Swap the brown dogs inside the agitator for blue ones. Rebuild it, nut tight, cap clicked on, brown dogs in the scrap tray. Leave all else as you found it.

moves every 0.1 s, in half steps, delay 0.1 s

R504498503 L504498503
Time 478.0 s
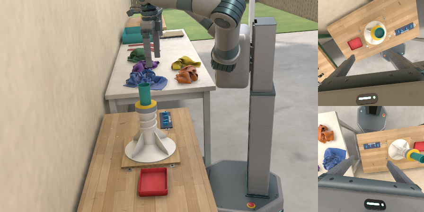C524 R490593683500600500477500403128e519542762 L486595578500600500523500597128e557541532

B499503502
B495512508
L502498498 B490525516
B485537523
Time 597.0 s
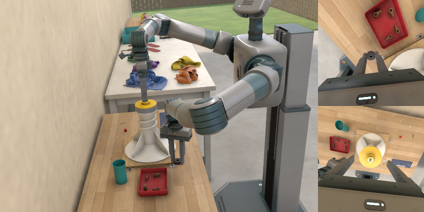C524 R472637598500600500495500600128e497571680 L504696546500600500406500535032e528603469

R450466580 L461364565500464500500e458420553
R430492607 L460364569500462500500
R420516622 L460364571500462500500
R420538624 L460364571500462500500
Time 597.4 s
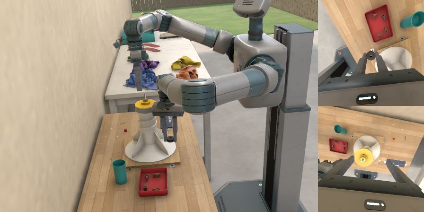C524 R464631609500600500495500600128e498570687 L498675555500600500402500517032e523592476

R430558609 L462372565500464500500
R448574584 L466386558500468500500
R461584561 L470398552500472500500e486420559
R469592548 L471408550500472500500e504378571
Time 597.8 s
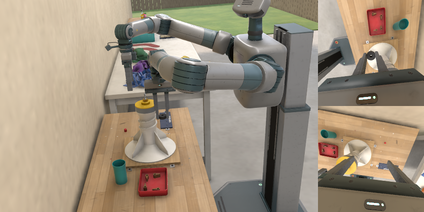C524 R451641629501600499495501600128e498580701 L490651568500600500400500494032e517576489

R471600546 L468408554500472502500e522346588
R471608548 L465412560500468502500e534336606
R468616552 L457424575500460502500e541332641
R466624552 L445438587500450502500e542342678
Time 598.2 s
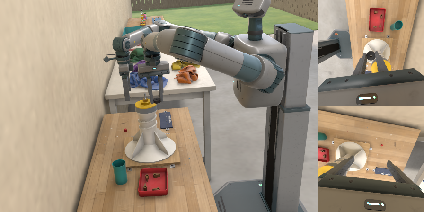C524 R446659637501600500495500600128e498590706 L485636577501600500403501476032e522549506

R464634555 L438460592500446502500e535370697
R464640557 L439480590500448502500e527410692
R464638555 L454504570501460504500e513452653
R467632550 L470524544501474504500e501482607
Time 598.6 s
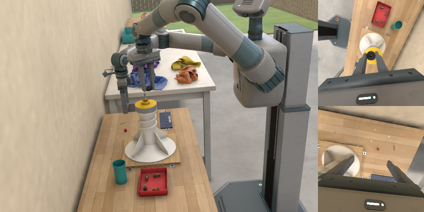C524 R440682647501600500495500600128e497604709 L475630593501600499414501448032e528530538

R474608543 L485526520502486502500e496498558
R481584532 L495518505
R487550518
R495524509 L504500501
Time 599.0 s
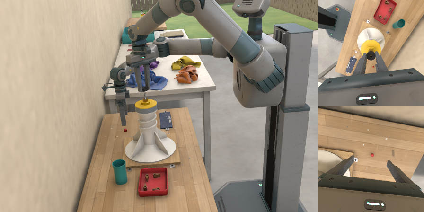C524 R435701654501600500495500600128e497613709 L472634597500600500419500441032e529529545

hold
R502500500
R502498500
hold
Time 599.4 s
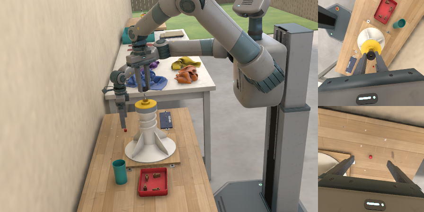C524 R434703655500600500495500600128e497614709 L472634598500600500419500441032e529529545

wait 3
R503496496 L503498496
R503496494
hold
L505498497
hold
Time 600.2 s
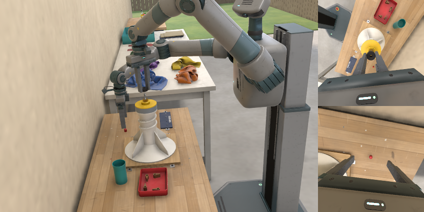C524 R434703655500600500495500600128e497614709 L472634597500600500419500441032e529529545

hold
hold
R502500498502500500460 L502502498
R502506498502500500460 L502504498
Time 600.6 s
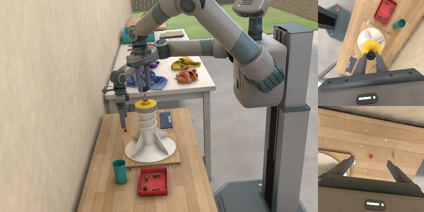C524 R434703655500600500495500600116e497614709 L472634597500600500419500441032e529529545

R502518498500500500460 L502510498
R502532498500500500460 L502514498
R502544498500500500460 L502518498
R502548498500500502481 L502518498
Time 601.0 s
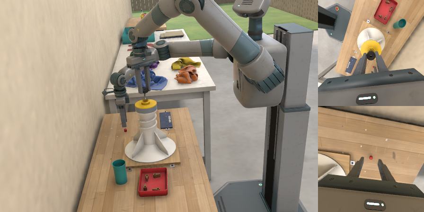C524 R434708654501600500495500600046e497617708 L472637597500600500419500441032e528530545

R502546498e498524488
R502542498
R502528498
R502516500
